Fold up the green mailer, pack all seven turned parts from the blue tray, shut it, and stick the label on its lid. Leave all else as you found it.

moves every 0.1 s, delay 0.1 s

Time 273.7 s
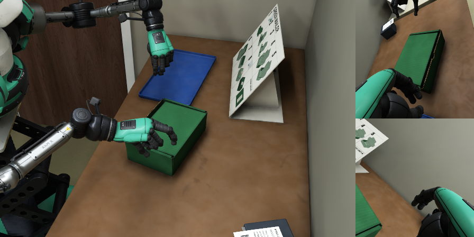C540 R490679429554584506583445509066t515504625i524585626m506586626r490540566l478539560e388642358 L481679529497599510466490593009t515465624i524441625m506441626r490460566l478461559e410656589

R525504448500499496500t500511500i500496500m500495500
R525504448500499496500t500501500
R525503447501499496500t501509499i499494499m500494499r500500498l501500499
R525504448501500496500t500502500i500498500m500498500r500499500l501500500
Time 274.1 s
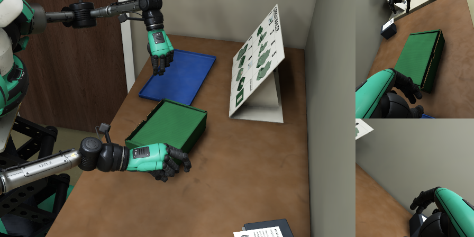C540 R501680408559581507580441510052t515512625i524579626m506578626r490540566l478539560e383636357 L481679530497599510466490593009t515465624i524441625m506441626r490460566l478461559e410656589

R524504448500500496500t500505500i500499500r500500501
R523503452500499496500r500500501
R522502456500499496500
R519502463501500497500
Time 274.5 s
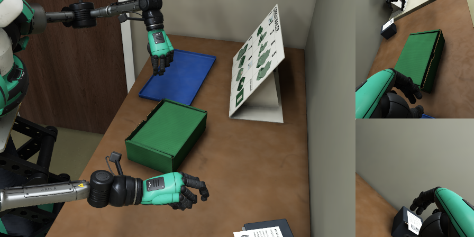C540 R511682387563577509577437511044t515517624i524576626m506576626r490540566l479539560e385638357 L481679530497599510466490593009t515465624i524441625m506441626r490460566l478461559e410656589

R513501474501500498500
R507500485
R504500490
R505499491500500498500
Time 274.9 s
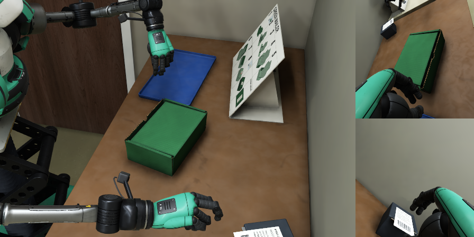C540 R516682377564576509575435510044t515517624i524576626m506576626r490540566l479539560e386641358 L481679529497599510466490593009t515465624i524441625m506441626r490460566l478461559e410656589

R505501491
R507501496500498499500
R507500496500498499500e502527503
R503501487500500499500e496533504
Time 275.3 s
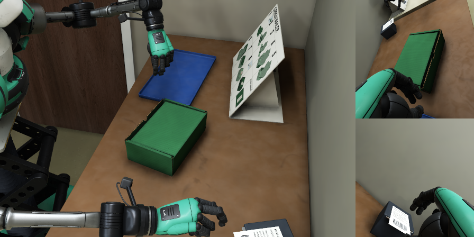C540 R519682375565575510575434511044t515517624i524576626m506576626r490540566l479539560e388647359 L481679530497599510466490593009t515465624i524441625m506441626r490460566l478461559e410656589

R501503481500502499500
R503499485
R504498492
L500500500
